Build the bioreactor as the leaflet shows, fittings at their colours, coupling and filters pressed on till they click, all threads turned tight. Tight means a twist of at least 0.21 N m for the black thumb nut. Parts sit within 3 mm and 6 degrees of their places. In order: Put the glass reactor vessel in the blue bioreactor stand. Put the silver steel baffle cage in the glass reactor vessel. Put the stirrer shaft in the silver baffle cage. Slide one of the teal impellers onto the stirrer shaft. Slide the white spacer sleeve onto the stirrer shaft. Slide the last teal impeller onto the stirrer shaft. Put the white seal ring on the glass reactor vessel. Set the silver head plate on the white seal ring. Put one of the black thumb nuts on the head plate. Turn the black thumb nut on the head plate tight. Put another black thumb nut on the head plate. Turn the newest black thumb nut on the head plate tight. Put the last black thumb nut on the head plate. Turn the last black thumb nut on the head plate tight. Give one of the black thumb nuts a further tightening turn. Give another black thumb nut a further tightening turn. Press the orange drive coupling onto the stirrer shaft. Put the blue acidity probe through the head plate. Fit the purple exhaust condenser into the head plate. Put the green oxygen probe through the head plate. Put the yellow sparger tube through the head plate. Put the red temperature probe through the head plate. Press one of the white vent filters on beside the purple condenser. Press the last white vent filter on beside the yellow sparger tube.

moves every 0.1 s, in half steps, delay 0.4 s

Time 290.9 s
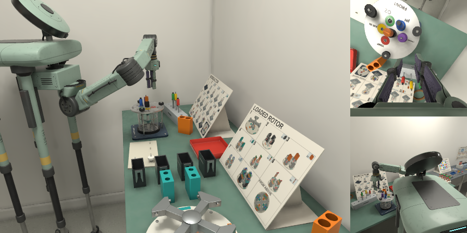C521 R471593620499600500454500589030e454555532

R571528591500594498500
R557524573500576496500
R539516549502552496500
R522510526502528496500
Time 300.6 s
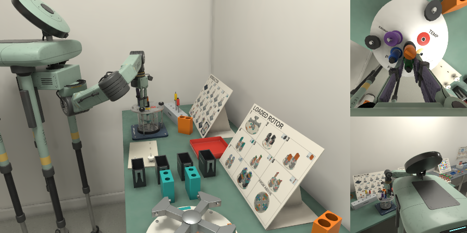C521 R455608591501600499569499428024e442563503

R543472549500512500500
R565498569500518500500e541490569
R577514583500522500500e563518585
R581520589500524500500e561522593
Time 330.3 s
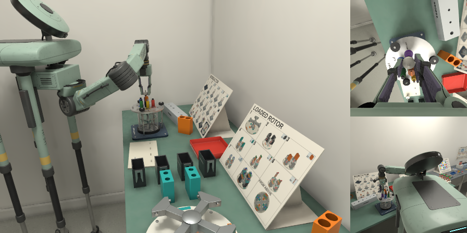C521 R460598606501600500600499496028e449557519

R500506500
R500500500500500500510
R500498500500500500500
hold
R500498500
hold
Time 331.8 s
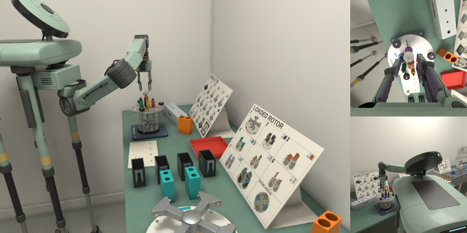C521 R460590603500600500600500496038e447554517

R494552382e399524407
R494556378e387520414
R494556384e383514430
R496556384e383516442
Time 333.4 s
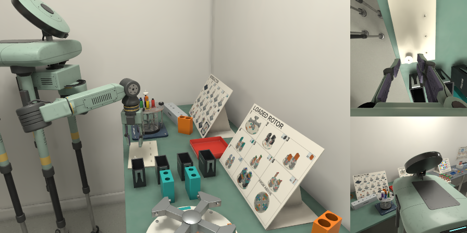C521 R455629509500600501600500496041e375581469

hold
hold
hold
R500516500
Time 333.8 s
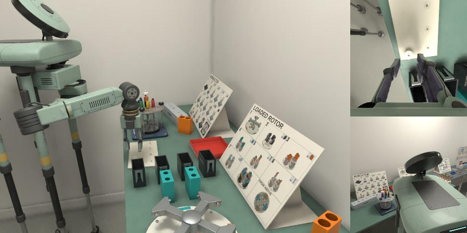C521 R455630505500600500600500497041e374582469

R500536500
R500554500
R500560500
R500550500
R500538500
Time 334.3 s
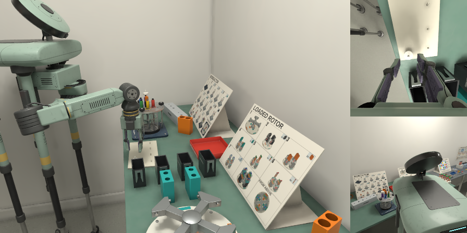C521 R455632505500600500600500497041e374583469

R500520500
hold
hold
R500500500500500498479
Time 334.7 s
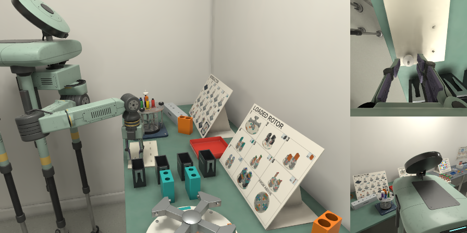C521 R455644505500600500600500497041e373588468

hold
hold
hold
hold
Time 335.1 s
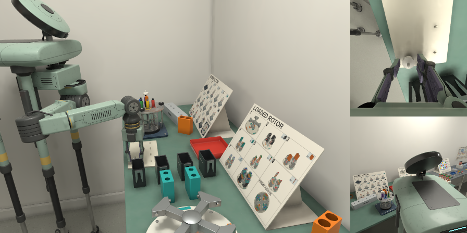C521 R455645505500600500600500497041e373589468

hold
hold
hold
hold
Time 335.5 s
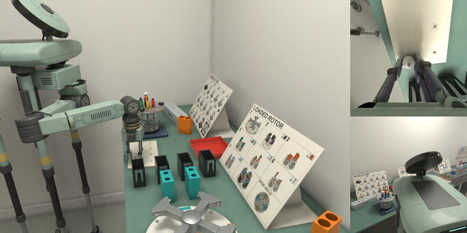C521 R455645505501600500600499497028e373590468

hold
R500474500
R500444504
R502422518
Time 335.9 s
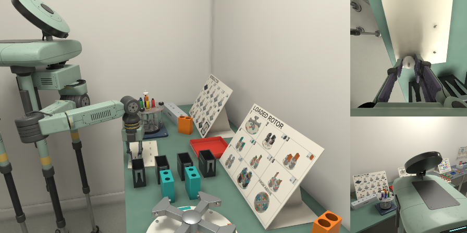C521 R455645505501600500600499497028e373590468

R503418542
R507424574
R511432602
R512440612
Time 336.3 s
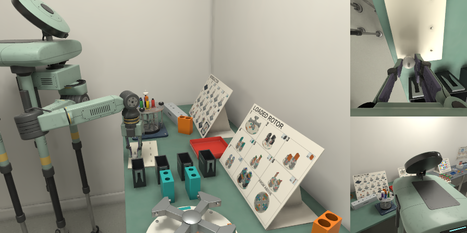C521 R455637506501600500600499497028e373587468

R512438618502502502500
R512440620
R512440620
R514440618
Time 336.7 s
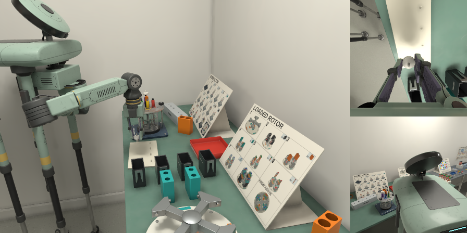C521 R457622522501600499600499497028e382576470

R512440616e597464553
R512438618e607478559
R512440616e607486565
R512442612e599482575
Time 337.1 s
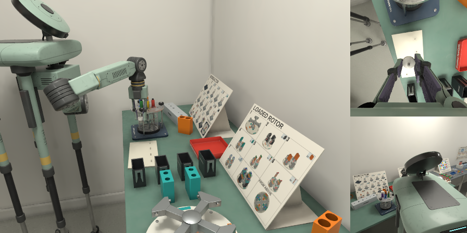C521 R459609547500600499600500496028e400563477

R511446606e589484581
R509456584e563482569
R507472558
R504486530
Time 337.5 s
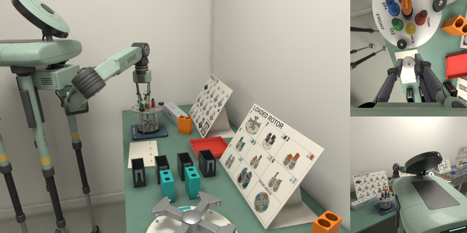C521 R462596571500600500600500496028e422556490

hold
hold
R500500498
hold
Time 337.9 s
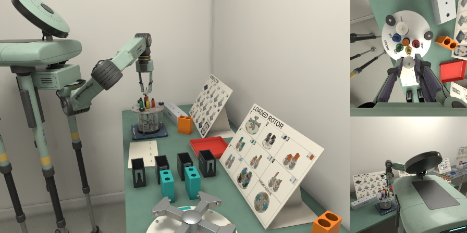C521 R464588588500600500600500496028e436552505

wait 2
R500512500
R502524500
R502528500
R500524500
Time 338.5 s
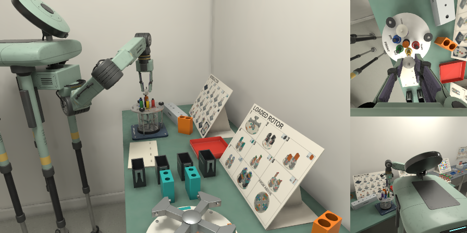C521 R464588588500600500600500496028e436551505

R498518500
R500514500
R500514500
R500512500
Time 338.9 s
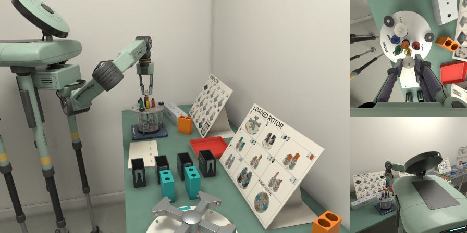C521 R464592588500600500600500496028e437553505

R500508500
hold
hold
hold
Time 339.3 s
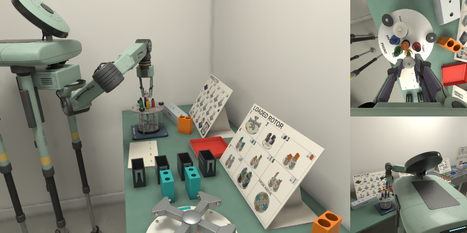C521 R464596588500600500600500496028e437554504

R500506500
R500512500
R500516500
R500520500
R500528500
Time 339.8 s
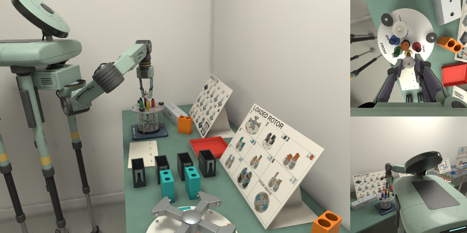C521 R464596588500600500600500496028e437555504

R502532500
R502532500
hold
hold
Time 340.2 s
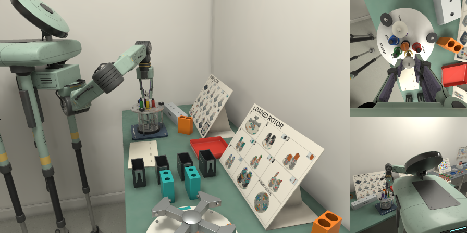C521 R464597588501600500600499496028e437555503

R502522500
R502514500
R500506500
R500500500500500500510
R500498500
hold
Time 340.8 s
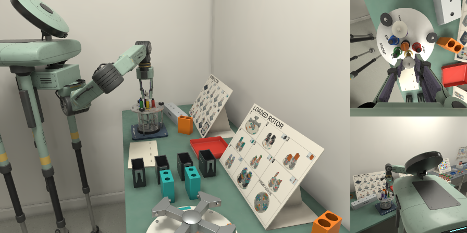C521 R464597588501600500600499496028e437555503

hold
hold
hold
R500476500
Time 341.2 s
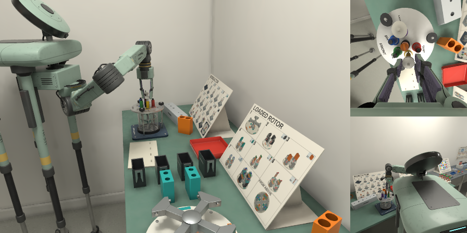C521 R464597588500600500600500496032e437555503

R498450500
R488434496
R476434492500500500540
R466452488500500500540
R462476487498500500540
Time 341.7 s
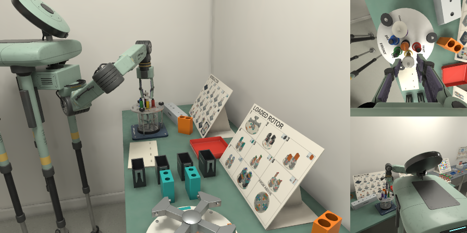C521 R464596588500600500600500496038e437554504

R474492490498500502540
R490498496500500502540
R500500500500500500540
R500502500500500500540
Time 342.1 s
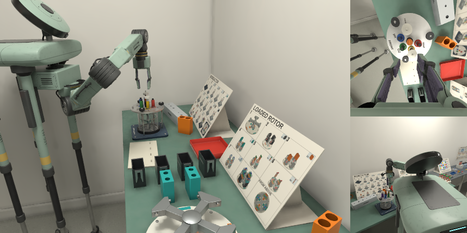C521 R459583586501600501600499496044e433550504

R500502500500500500540
R500500500500500500533
hold
hold
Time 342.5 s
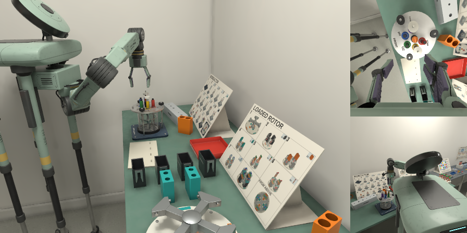C521 R456582585500600500600500496078e432549503

hold
hold
hold
hold
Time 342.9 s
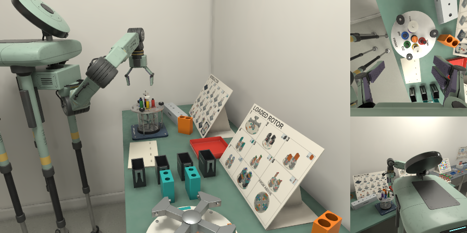C521 R456582585500600500600500496113e432549503

hold
hold
hold
hold
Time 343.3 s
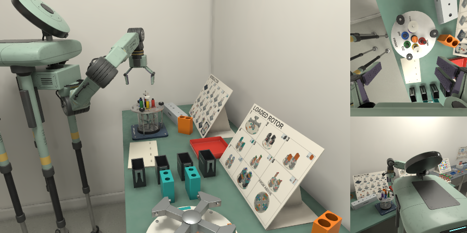C521 R456582585500600500600500496120e432549503

hold
hold
hold
hold
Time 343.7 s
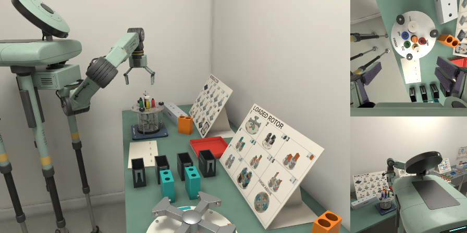C521 R456582585500600500600500496120e432549503

done
